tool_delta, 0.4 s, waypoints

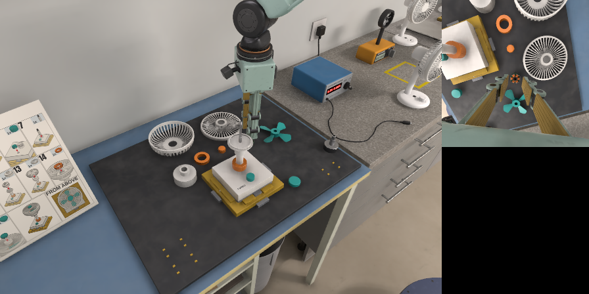R 78 618 732, 0 100 -1, -16 1 99, 42. Camera 689, -1 69 72, 100 2 0

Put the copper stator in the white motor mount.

R500499530499500491500
